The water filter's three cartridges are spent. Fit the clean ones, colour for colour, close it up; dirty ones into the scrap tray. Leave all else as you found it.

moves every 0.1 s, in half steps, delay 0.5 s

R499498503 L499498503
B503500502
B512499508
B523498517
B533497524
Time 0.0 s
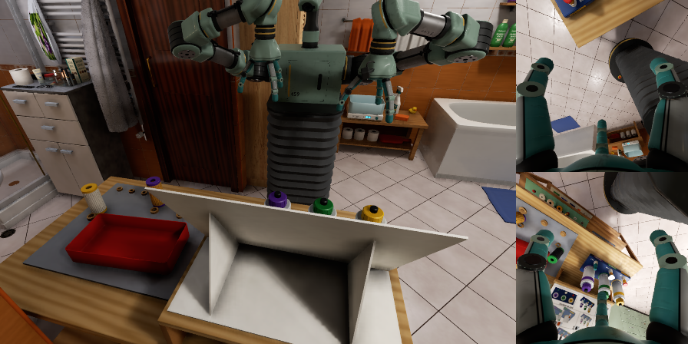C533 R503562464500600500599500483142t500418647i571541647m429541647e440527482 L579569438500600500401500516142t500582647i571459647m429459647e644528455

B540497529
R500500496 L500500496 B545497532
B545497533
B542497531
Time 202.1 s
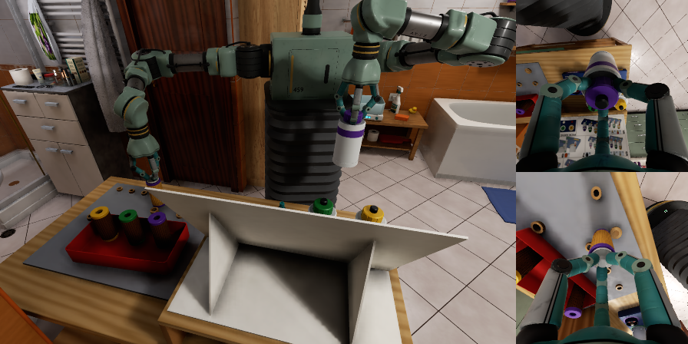C533 R406624434500600500596500528013t500486647i513508647m488507647e398548502 L563569423500600500598500521038t500526644i522488645m474487645e632524421

hold
hold
Rt500497500i504502500m497502500
Rt500496500i504502500m497502500
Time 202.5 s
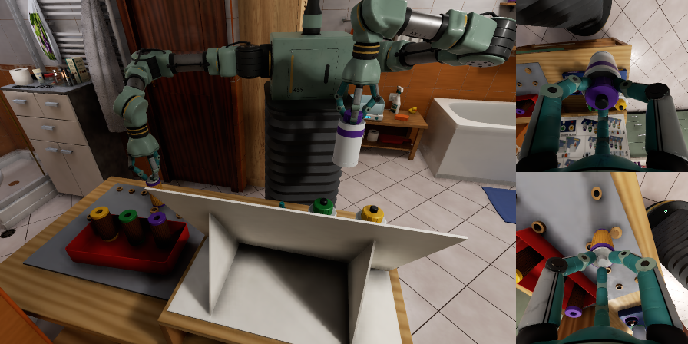C533 R406623434500600500596500528027t500478647i519511647m482511647e398548502 L563568423500600500598500520038t500526644i522488645m474487645e632524421

Rt500497500m497502500
hold
R501498502t500498500i502502500m497502500
R501504502t500498500m498501500
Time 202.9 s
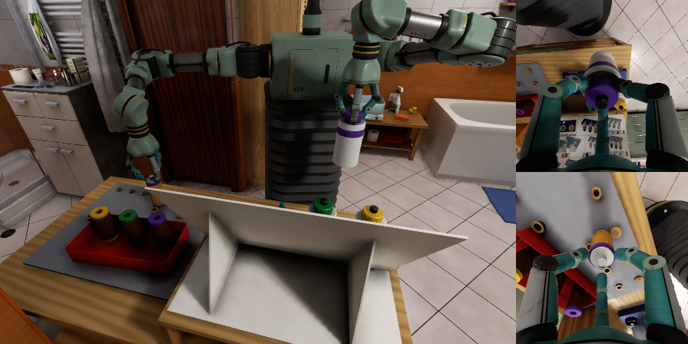C533 R407623434500600500596500528045t500469647i526515647m473515647e398548503 L563568423500600500598500521038t500526644i522488645m474487645e632524421

R503512501i502501500
R503524501
R504534500
R505534502
R505528502t500504500i496498500m504498500
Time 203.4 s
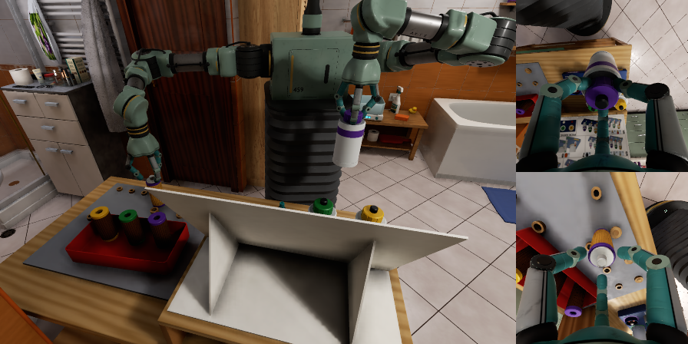C533 R407623434500600500596500528053t500465647i530517647m470517647e398548503 L563569423500600500598500521038t500526644i522488645m474487645e632524421

R503520501t500508500i493496500m507496500
R501514502t500507499i492495498m509495498
R502508504t500502500i498499500m502499500
Rt500504500i496498500m504498500 Lt499475487m543521466
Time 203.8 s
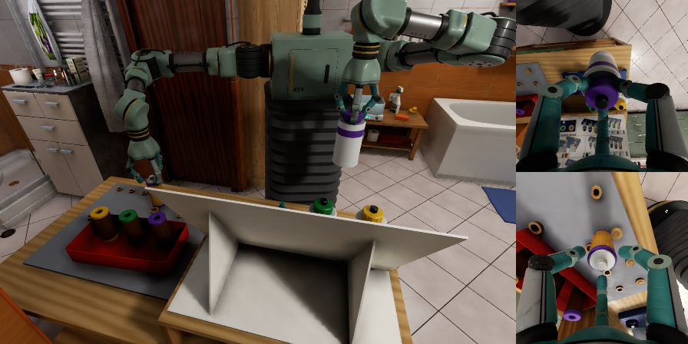C533 R407626434500600500596500528056t500464647i532518647m469518647e398549502 L563568423500600500598500520038t500526644i522488645m474487645e632524421

Rt500508498i491495497m509495497
Rt500517493i479488490m521488490 Lt499475487
Rt500523489i472483483m528484483 Lt499475487
R503494501i473484484 Lt499475487
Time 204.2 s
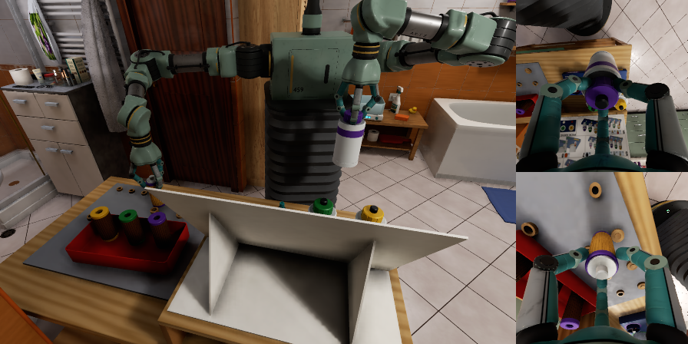C533 R407631433500600500596500528044t500470646i526515646m474515647e398549500 L563569423500600500598500520038t500526644i522488645m474487645e632524421

R503482501i474484485m525484485 Lt499475487
R504468500 Lt499475487
R517444494 Lt499475487
R537428485 Lt499475487
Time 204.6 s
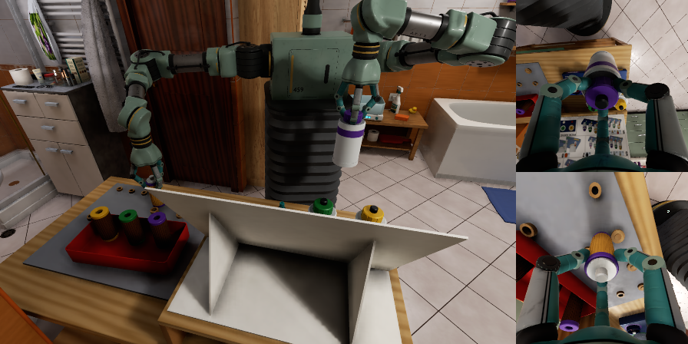C533 R407632434500600500596500528038t500472646i524514646m477514646e398549500 L563569423500600500598500520038t500526644i523488645m474487645e632524421

R573434467 Lt499475487
R604452453 Lt499475487
R628468443e505496404 Lt499475487
R637478438e513490387 Lt499475487e497498499
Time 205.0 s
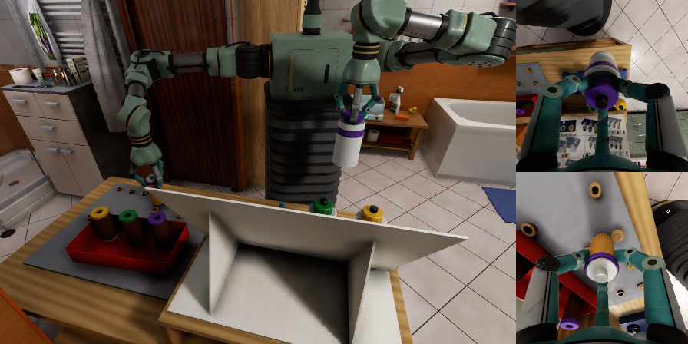C533 R407630433500600500596500528037t500473646i523514645m478514645e398549500 L563569423500600500598500520038t500526644i523488645m474487645e632524421

R640480435 Lt499475487i465513478
R639482438 Lt499475487
R639482439m524483485 Lt499475487
R639482439 Lt499475487
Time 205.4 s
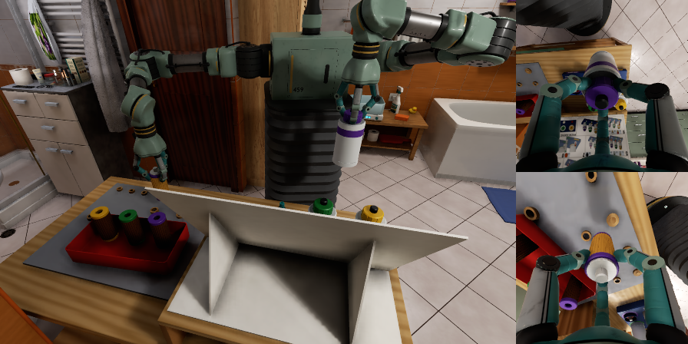C533 R416621429500600500596500528037t500473646i523514645m478514645e399548497 L563568423500600500598500520038t500526644i523488645m474487645e632524421

R641482439 Lt499475487
R640482437 Lt499475487
R640484437e578490366 Lt499475487
R640482437e585490372 Lt499475487
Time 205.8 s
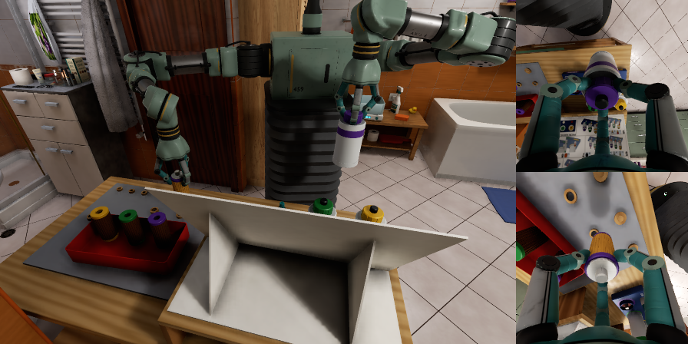C533 R437618419500600500596500528037t500473646i523514645m478514645e401547479 L563569423500600500598500521038t500526644i523488645m474487645e632524421

R641482439 Lt499475487
R641482439 Lt499475487
R641482439 Lt499475487
R639482439 Lt499475487
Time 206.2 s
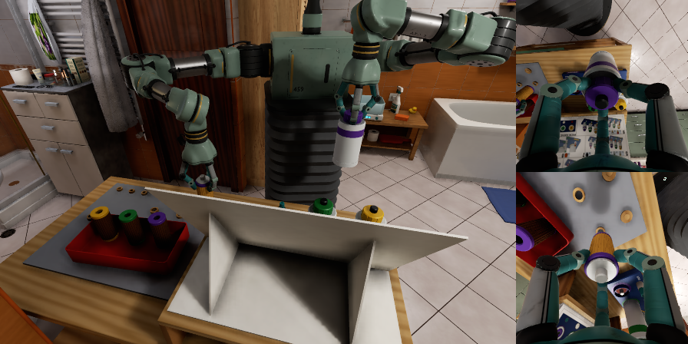C533 R459616409500600500596500528037t500473646i523514645m478514645e409546458 L563569423500600500598500520038t500526644i523488645m474487645e632524421

R630484444 Lt499475487
R618486449 Lt499475487
R590492462 Lt499475487
R563498474 Lt499475487
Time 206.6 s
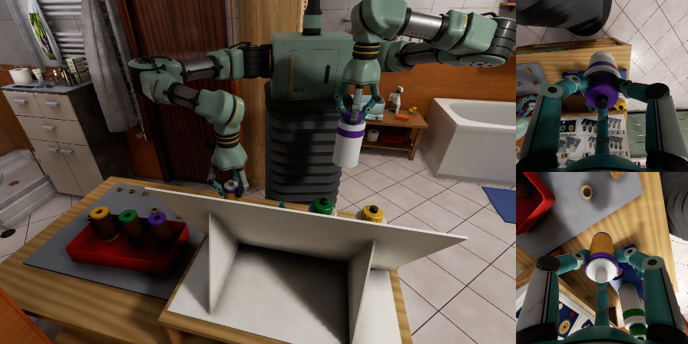C533 R481614399500600500596500528037t500473646i523514645m478513645e424544438 L563569423500600500598500521038t500526644i523488645m474487645e632524421

R535500486 Lt499475487
Lt499475487
R506498499 Lt499475487
Lt499475487
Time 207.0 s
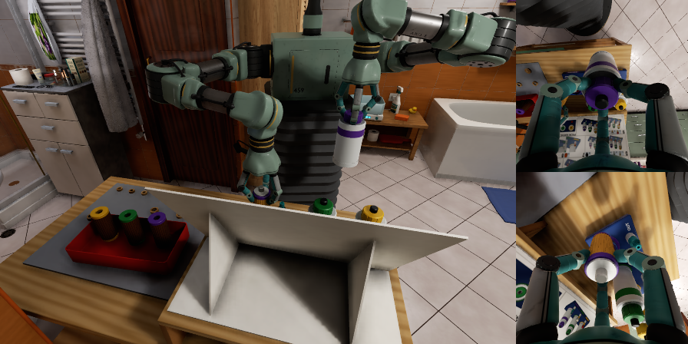C533 R502612390500600500596500528037t500473646i523514645m478513645e441544424 L563568423500600500598500520038t500526644i523488645m474487645e631524421

Ri475483485m524482485 Lt499475487
Lt499475487
Lt499475487
Lt499475487i466513479
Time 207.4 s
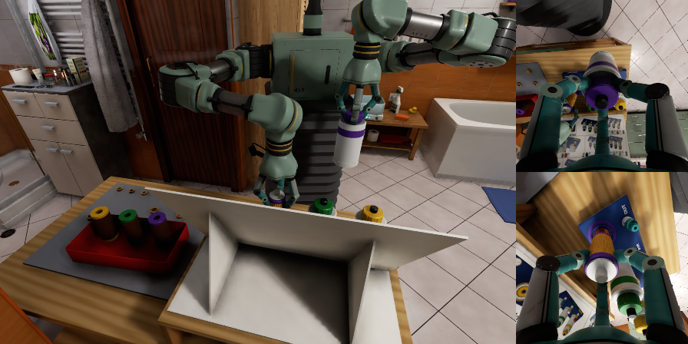C533 R510612386500600500596500527037t500473646i523514645m478513645e449545420 L564569423500600500598500520038t500526644i523488645m474487645e631524421

Lt499475487
R500508504 Lt499475487
R500522504 Lt499475487
R500538504 Lt499475487
R502546504 Lt499475487
R501546502 Lt499475487
R501540502 Lt499475487
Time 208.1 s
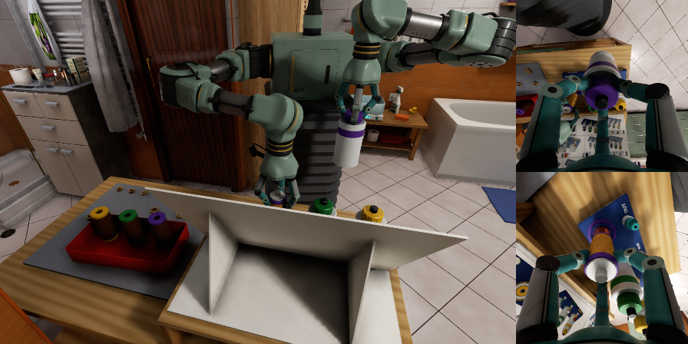C533 R510612386500600500596500528037t500473646i523514645m478513645e449545419 L563569423500600500598500521038t500526644i523488645m474487645e632524421

R501532502 Lt499475487
R502524504 Lt499475487
R502516504 Lt499475487
Lt499475487
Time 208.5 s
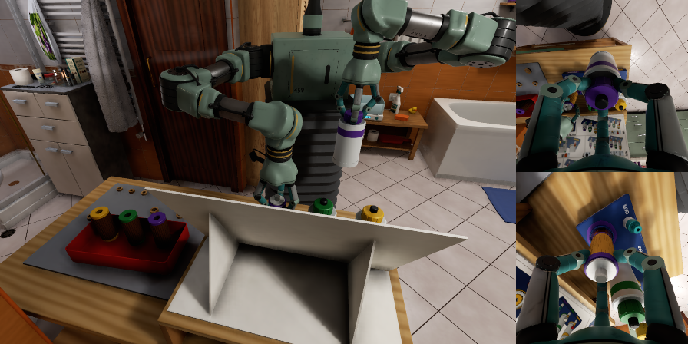C533 R510617386500600500596500528037t500473646i523514645m478513645e449548419 L563569423500600500598500521038t500526644i523488645m474487645e632524421

Lt499475487
R499500503 Lt499475487
Ri476482486m524482486 Lt499475487
Lt499475487
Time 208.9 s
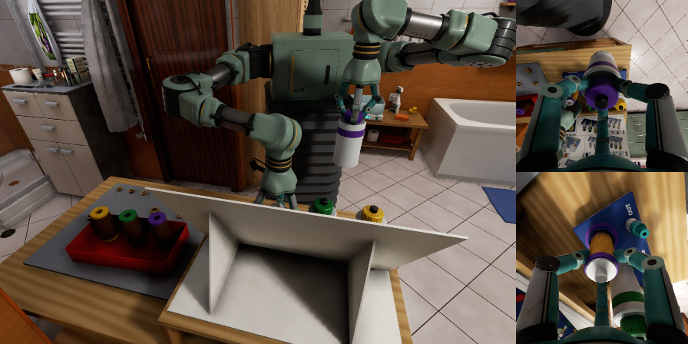C533 R510624386500600500596500528037t500473646i523514645m478513645e449552419 L563569423500600500598500521038t500526644i523488645m474487645e632524421

Rt500517493i481486490m518486490 Lt499475487
Rt500506498i493495498m506495498 Lt499475487
Rt500499500i500501500m499500500 Lt499475487
Rt500498500i502501500m498501500 Lt499475487
Rt500497500i503502500m497502500 Lt499475487
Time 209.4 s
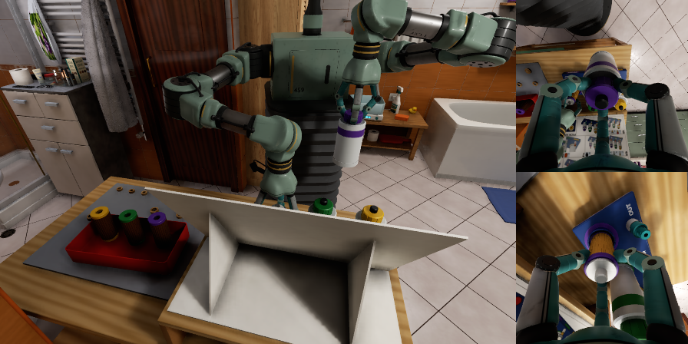C533 R511624386500600500596500528037t500473646i523513645m478513645e450553419 L564568423500600500598500520038t500526644i523488645m474487645e632524421

Rt500497500m497502500 Lt499475487
Ri502501500 Lt499475487
Lt499475487
Rt500497500i503502500m496502500 Lt499475487
R502486504t500494500i506503500m494503500 Lt499475487
R501474502i506503501m494503501 Lt499475487
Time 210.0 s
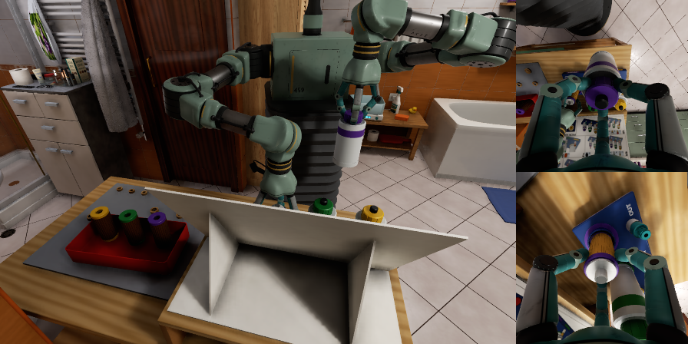C533 R510625386500600500596500528044t500469646i526515646m475515646e450553419 L564569423500600500598500521038t500526644i523488645m474487645e632524421

R501448502 Lt499475487
R497424503t500498501 Lt499475487
R481404511m499501500 Lt499475487
R460400523 L499496503t499475487
R429418536i501500500 L490496498500498500500t499475487
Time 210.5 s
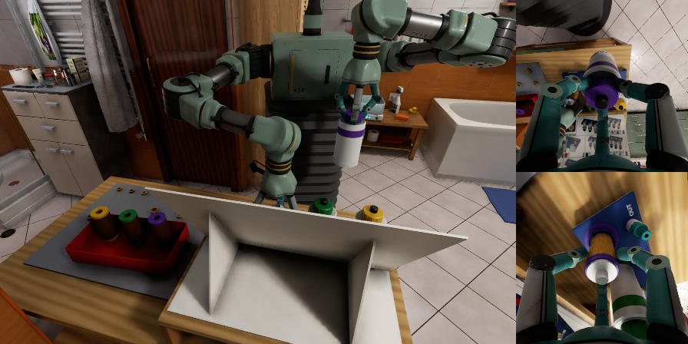C533 R510625386500600500596500528052t500465646i529517646m471517646e449553419 L563569423500600500598500520038t500526644i523488645m474487645e632524421

R401442549 L477498488500494500500t499475487
R385462556 L452500471500492500500t499475487
R378470559 L427500454500490500500t499475487
R376474560 L402502439498490501500t499475487
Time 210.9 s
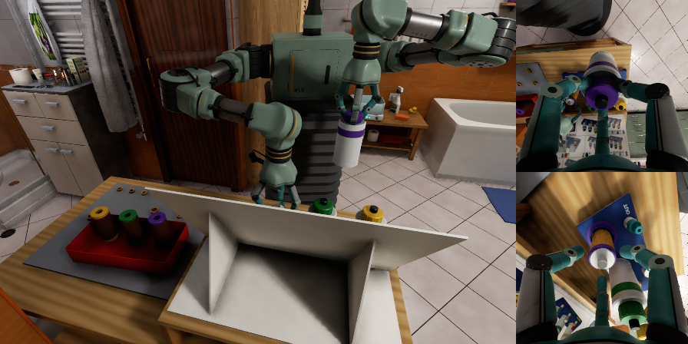C533 R510615386500600500596500528060t500461647i533519647m467519647e448547420 L564569423500600500598500520038t500526644i523488645m474487645e632524421

R374474561e411482595 L387502428498490501500t499475487
R375474563 L380504423498490501500t499475487
R377472562 L376502420498490501500t499475487
R378474561 L376504420498490501500t499475487
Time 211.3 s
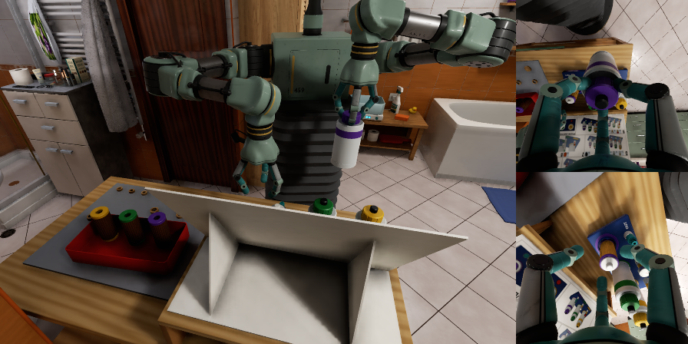C533 R496604392500600499596500528061t500461647i533519647m467519647e435540428 L561569421500600500597500523038t500526644i523488645m474487645e629524420

R380474560 L376504420498490501500t499475487
R389476556 L376504420498490501500t498475487
R402478551 L381510422498490501500t498475487
R426484540 L401536437496490502500t498475487
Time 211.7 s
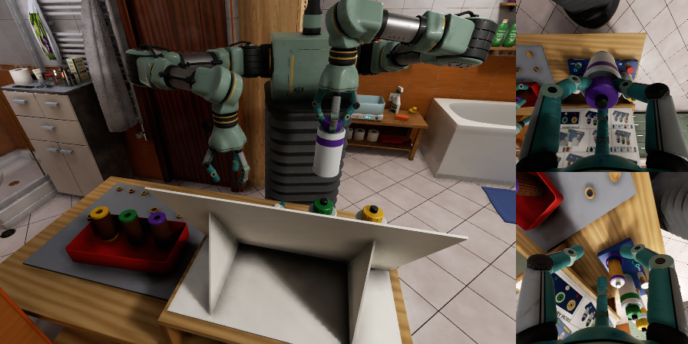C533 R476600401500600499596500528061t500461647i534519647m467519647e420538443 L544569410500600501596500528038t500526644i523488645m474487645e613523416

R449486527 L429570453496492502500t498475487
R474490516 L462602473496494502500t498475487
L483620488498496501500t498475487e474594490
R500496504 L498626496t498475487i466512479
